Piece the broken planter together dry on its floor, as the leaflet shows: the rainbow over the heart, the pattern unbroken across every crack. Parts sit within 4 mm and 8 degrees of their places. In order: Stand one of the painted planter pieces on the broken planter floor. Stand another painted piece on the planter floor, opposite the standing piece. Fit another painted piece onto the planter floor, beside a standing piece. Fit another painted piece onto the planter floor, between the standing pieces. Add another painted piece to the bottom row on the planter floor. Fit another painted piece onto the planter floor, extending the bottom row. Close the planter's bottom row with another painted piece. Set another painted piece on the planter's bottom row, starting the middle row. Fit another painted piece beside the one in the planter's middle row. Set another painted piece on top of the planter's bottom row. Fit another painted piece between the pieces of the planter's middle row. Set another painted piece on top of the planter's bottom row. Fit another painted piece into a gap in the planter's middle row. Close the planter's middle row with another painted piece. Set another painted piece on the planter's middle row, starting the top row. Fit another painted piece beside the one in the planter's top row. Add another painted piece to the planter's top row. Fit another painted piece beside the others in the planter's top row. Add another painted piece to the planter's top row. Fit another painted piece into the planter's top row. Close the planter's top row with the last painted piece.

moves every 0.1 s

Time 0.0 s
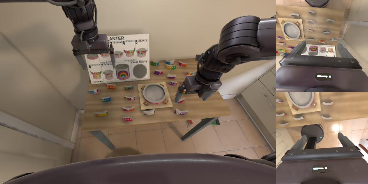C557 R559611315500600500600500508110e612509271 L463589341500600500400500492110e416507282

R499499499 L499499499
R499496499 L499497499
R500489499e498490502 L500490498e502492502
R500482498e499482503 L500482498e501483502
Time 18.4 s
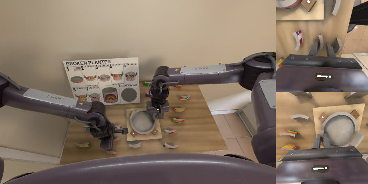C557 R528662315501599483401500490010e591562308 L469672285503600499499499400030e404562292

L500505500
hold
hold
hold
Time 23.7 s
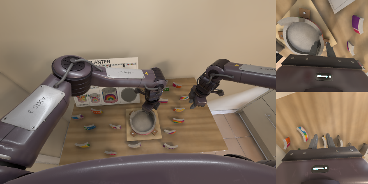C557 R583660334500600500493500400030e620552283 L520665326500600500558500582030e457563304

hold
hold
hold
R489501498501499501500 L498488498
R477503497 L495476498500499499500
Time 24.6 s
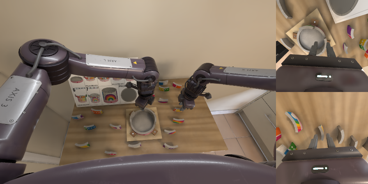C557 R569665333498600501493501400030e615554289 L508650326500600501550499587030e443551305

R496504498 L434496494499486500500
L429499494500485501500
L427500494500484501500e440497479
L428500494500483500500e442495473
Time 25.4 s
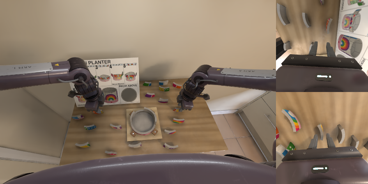C557 R568666333498600501493500400030e615555290 L447649321500600500504500600030e393549282

L429499494500484500500
L434501495500485501500
L445512495500488501500
L459524496500491500500
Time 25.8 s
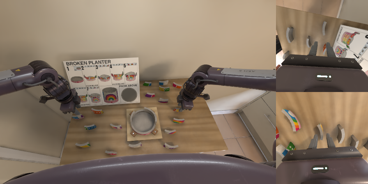C557 R568666333498600501493501400030e615555291 L419652319500600500482500598030e380551265

L475531498500494500500
L488531499500497501500
L497521499
L500508499
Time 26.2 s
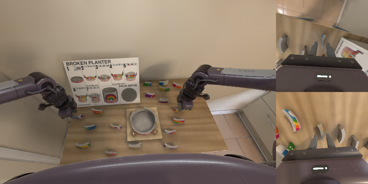C557 R568666333498600501493500400030e615555290 L411664319499600499476500597030e380555264

L501501499
hold
hold
hold
hold
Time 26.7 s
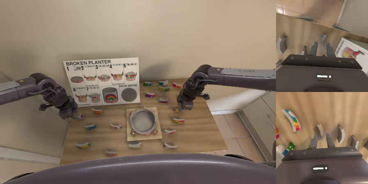C557 R568666333498600501493500400030e615555290 L411665319499600500476500597030e380556264

hold
L502499499
hold
hold
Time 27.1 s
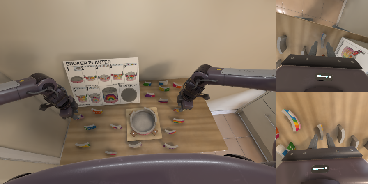C557 R568666333498600501493500400030e615555290 L412664319499600500476500597030e380556265

hold
R501504499
R501508499
R501512499500501501500
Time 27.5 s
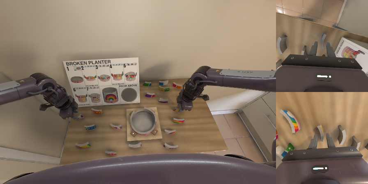C557 R569669333498600501493500400030e615556291 L412664319499600500476500597030e380556265

R500515499500501501470
R500514499500500500500
R500509499
R500504499
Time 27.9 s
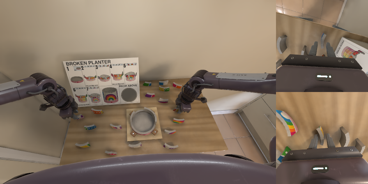C557 R569674333498600500493500400029e613558292 L412664319499600500476500597030e380556264

L500499499
hold
hold
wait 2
R500483499
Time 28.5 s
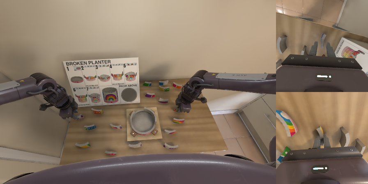C557 R569674333498600500493500400010e613558292 L412664319499600500476500597030e380556264

R500466499500501500500
R496452500500506500500
R490448499499512500500
R480462501499524500500
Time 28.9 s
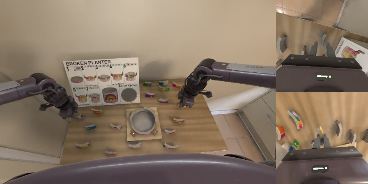C557 R566656333497600501483500401010e617552288 L412664319499600500476500597030e380556265

R471482503499536499500
R463494503499545499500
R459498504500551500500e474506526
R457499503500554500500e470507526 Le502498504
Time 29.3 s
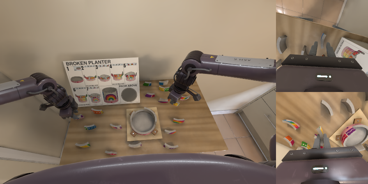C557 R551651334499600501427499432010e609552296 L412664319499600500476500597030e380555264

R456498502500554500500e467510525
R456499501500554500500
R457500501500555500500
R457499501499555500500e462503520
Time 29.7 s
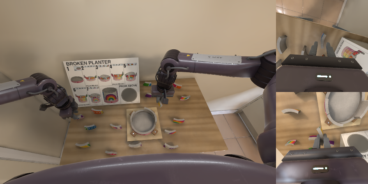C557 R532651336500600501400500509010e595558306 L412665319499600500476500597030e381555265

R457499501499554500500e457493520
R458498498500554500500e459493516
R460499495500552501500e463499512
R468502492500543501500e470501508
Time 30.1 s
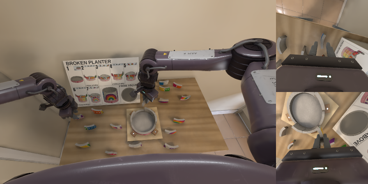C557 R513650335500600500438500578010e579555313 L412664319499600500476500597030e381555264

R476506491500534501500e474502506
R486516493500521500500e481509503
R494526495500510500500e487515501
R498525498500504501500
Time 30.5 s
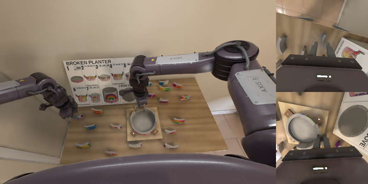C557 R505657333500600500468500595010e570559314 L412664319499600500476500597030e381555265

R500518499
R501509499
hold
hold
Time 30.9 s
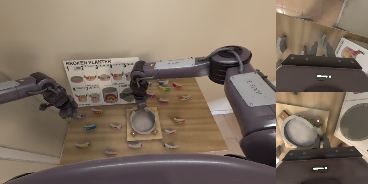C557 R505663333499600500469500595010e570562314 L412664319499600500476500597030e381555265

hold
hold
R502499499500501500500
R503499499
hold
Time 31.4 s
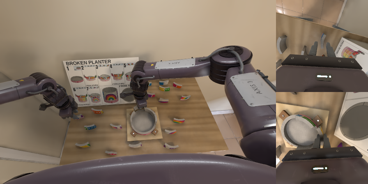C557 R505663333499600500470500595010e570562314 L412664319499600500476500597030e381555265

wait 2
R501499498
R501500496
R502500494
R503501493500500499500
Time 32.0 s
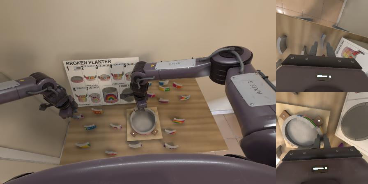C557 R505663332499600500470500595010e571562314 L412664319499600500476500597030e381555265

R503502492
R502503492 L501500499
R502502495 L501504499
R502502498 L501509499
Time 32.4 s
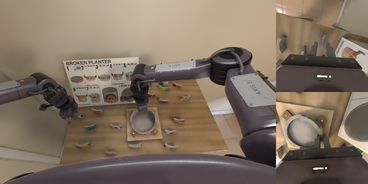C557 R506664329500600500470500595010e571562314 L412665319499600500476500597030e381555265

R502502499 L501514500
R501502499500499500520 L501517499500500500470
L501516499
L501512499
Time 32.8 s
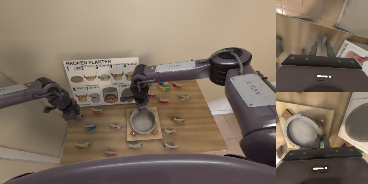C557 R506664329500600500469500595010e571563314 L412672319499600500476500597030e383558267

R501501499 L501505499
L501500499
hold
hold
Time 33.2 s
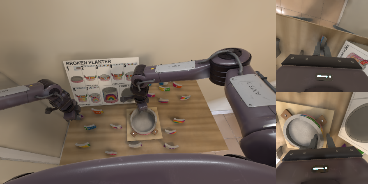C557 R506665329500600500469500595030e571563313 L412674319499600500476500597010e383559268

hold
hold
R501490500 L501489500
R503481500 L501479499
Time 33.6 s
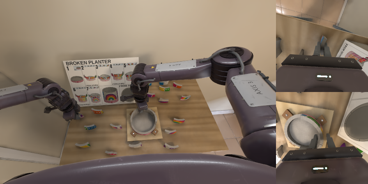C557 R506663329500600500469500595030e571562313 L412672319499600500476500597010e383558267

R511473502500501501500 L504470498500501500500
R523471505 L510468496500504500500e498486498
R540479511500501502500 L526476493500511501500
R556490517500502502500 L543488490499519501500
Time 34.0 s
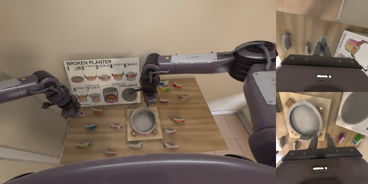C557 R520653333498600500471499596030e583556312 L420660317499600500488500599010e382553266

R565497520499502503500e547492481 L558496488499526500500
R567499521499502503500e544492477 L567499486500530499500
R568499521499502502500e537495478 L570500483500532500500
R567499521499502502500e531497479 L570499482500532500500
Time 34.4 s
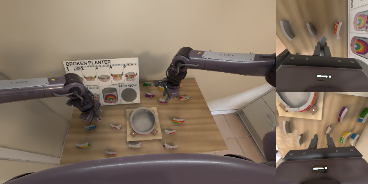C557 R544652342495600499474500596030e602553302 L445660312499600500528500596010e390554279

R568500521499502503500e526498479 L571499483500532499500e545503542
R567500521500502503500e521499483 L570499484500532499500
R562507519500502502500e511502490 L568501484500531499500
R555515516500502502500e504505497 L564503484500529499500
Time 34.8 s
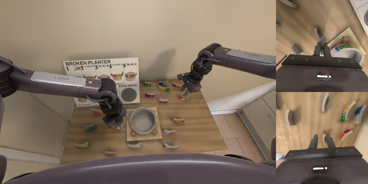C557 R576655352490599498477500597030e612553293 L479660304500600500574500567010e411556297

R538522512e497510504 L550507487500523500500
R521525507 L534510491500516500500
R507519502500500500500 L517509495500509499500
R499509499 L504506498
